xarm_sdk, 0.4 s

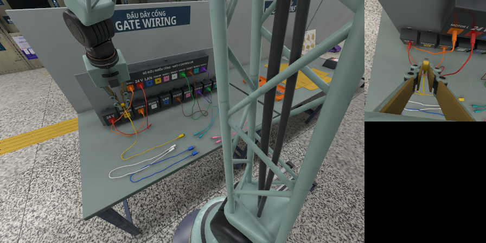R 648 165 233, 29 -1 -96, 0 -100 2, 14. Base. Head -29 44. Camera 51 170 630, 62 -35 -70, -48 -88 0
arm.set_servo_cartesian([648.1, 164.7, 233.2, 179.1, -17.0, 0.3])
arm.set_gripper_position(70)
base.move(0.0, 0.0, 0.0)
head.move(-28.9, 44.5)

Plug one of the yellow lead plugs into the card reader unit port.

arm.set_servo_cartesian([654.8, 159.2, 124.8, 180.0, -17.0, 0.9])
arm.set_gripper_position(0)
